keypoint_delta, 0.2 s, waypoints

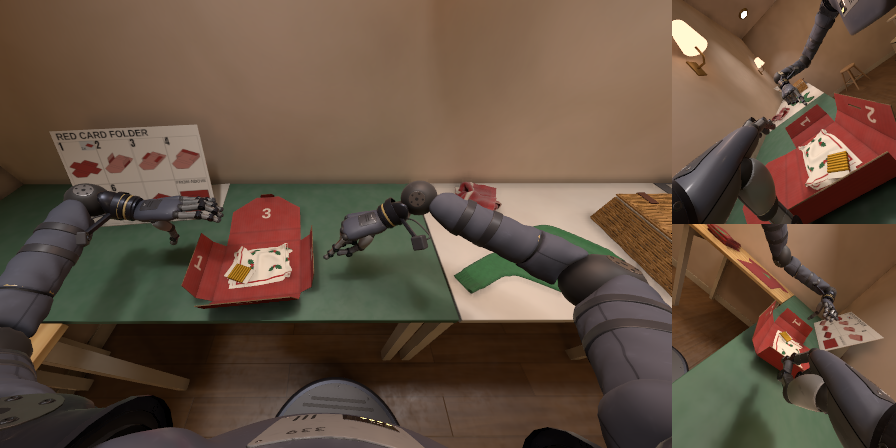R 34 488 329, -21 98 -2, -98 -21 -7, 0, tips 33 78 94, 28 106 124, 5 41 64, -10 37 59, -22 38 55. L -357 456 370, 48 88 5, -87 48 -9, 96, tips 15 36 106, 21 -130 107, 4 -130 108, -13 -131 104, -31 -125 83. Base. Camera 581, 0 75 66, 100 0 0

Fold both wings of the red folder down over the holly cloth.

R478527500500499500500499500t501500500i500503497m500500500r500500500l500500500 L531530503506500501504496501t499500501i500500500m500500500r501500500l500500500 B500500499
